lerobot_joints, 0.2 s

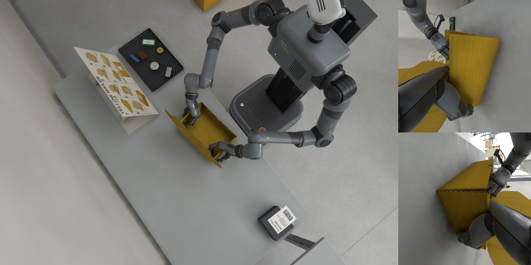R joints 19 42 -34 107 53 -43 -72, 610 -121 27, 71 1 -70, -8 100 -6, 12, tips 17 31 123, 25 60 125, 6 59 125, -13 57 121. L joints 9 28 -24 112 39 -48 -70, 601 121 44, 74 4 -68, -8 100 -3, 34, tips 16 -21 123, 26 -72 125, 6 -72 124, -15 -73 121. Torso joints 614. Base. Camera 792 248 1511, -13 -18 -97, -81 58 0
{"right_j1.pos": 18.7, "right_j2.pos": 41.9, "right_j3.pos": -34.0, "right_j4.pos": 107.5, "right_j5.pos": 53.4, "right_j6.pos": -43.1, "right_j7.pos": -72.1, "right_grip.pos": 13, "right_thumb_x.pos": 16.5, "right_thumb_y.pos": 30.8, "right_thumb_z.pos": 123.2, "right_index_x.pos": 24.7, "right_index_y.pos": 60.3, "right_index_z.pos": 124.8, "right_middle_x.pos": 5.6, "right_middle_y.pos": 59.1, "right_middle_z.pos": 124.8, "right_ring_x.pos": -13.5, "right_ring_y.pos": 57.1, "right_ring_z.pos": 121.2, "left_j1.pos": 8.6, "left_j2.pos": 27.7, "left_j3.pos": -23.6, "left_j4.pos": 112.0, "left_j5.pos": 39.1, "left_j6.pos": -48.2, "left_j7.pos": -69.6, "left_grip.pos": 36, "left_thumb_x.pos": 16.4, "left_thumb_y.pos": -21.4, "left_thumb_z.pos": 123.1, "left_index_x.pos": 25.8, "left_index_y.pos": -72.4, "left_index_z.pos": 124.7, "left_middle_x.pos": 5.6, "left_middle_y.pos": -72.1, "left_middle_z.pos": 124.5, "left_ring_x.pos": -14.9, "left_ring_y.pos": -72.7, "left_ring_z.pos": 120.9, "t1.pos": 614.2, "forward.pos": 0.0, "left.pos": 0.0, "turn_left.pos": 0.0}

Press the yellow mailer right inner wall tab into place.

{"right_j1.pos": 17.3, "right_j2.pos": 41.4, "right_j3.pos": -34.5, "right_j4.pos": 105.7, "right_j5.pos": 53.0, "right_j6.pos": -39.3, "right_j7.pos": -75.1, "right_grip.pos": 11, "right_thumb_x.pos": 16.5, "right_thumb_y.pos": 29.9, "right_thumb_z.pos": 123.2, "right_index_x.pos": 23.7, "right_index_y.pos": 54.2, "right_index_z.pos": 124.9, "right_middle_x.pos": 5.6, "right_middle_y.pos": 59.8, "right_middle_z.pos": 124.7, "right_ring_x.pos": -13.5, "right_ring_y.pos": 56.4, "right_ring_z.pos": 120.5, "left_j1.pos": 9.1, "left_j2.pos": 27.6, "left_j3.pos": -23.7, "left_j4.pos": 111.3, "left_j5.pos": 39.2, "left_j6.pos": -48.3, "left_j7.pos": -69.6, "left_grip.pos": 36, "left_thumb_x.pos": 16.5, "left_thumb_y.pos": -21.4, "left_thumb_z.pos": 123.1, "left_index_x.pos": 25.6, "left_index_y.pos": -73.0, "left_index_z.pos": 124.6, "left_middle_x.pos": 5.6, "left_middle_y.pos": -72.8, "left_middle_z.pos": 124.5, "left_ring_x.pos": -14.7, "left_ring_y.pos": -72.5, "left_ring_z.pos": 121.1, "t1.pos": 613.3, "forward.pos": 0.0, "left.pos": 0.0, "turn_left.pos": 0.0}
